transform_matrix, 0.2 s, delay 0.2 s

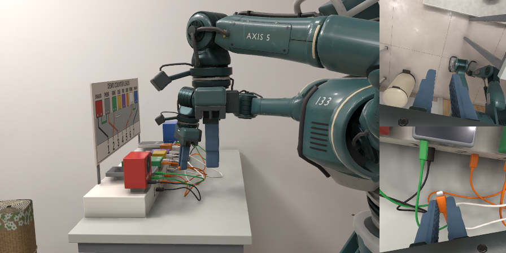R 479 -208 100, 15 -2 -99, 36 -93 7, 12. L 364 330 242, 0 0 -100, 0 -100 0, 22. Base. Camera 336 993 392, 10 -99 -14, -100 -9 -3
right matrix: 0.923 0.357 0.145 0.479 0.363 -0.931 -0.017 -0.208 0.129 0.069 -0.989 0.100; gripper: 0.012
left matrix: 1.000 0.003 0.002 0.364 0.003 -1.000 -0.001 0.330 0.002 0.001 -1.000 0.242; gripper: 0.022
base: 0.000 0.000 0.000

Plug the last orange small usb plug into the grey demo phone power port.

right matrix: 0.989 0.029 0.145 0.527 0.029 -1.000 -0.001 -0.206 0.145 0.006 -0.989 0.094; gripper: 0.000
left matrix: 1.000 0.002 0.002 0.364 0.002 -1.000 -0.001 0.330 0.002 0.001 -1.000 0.242
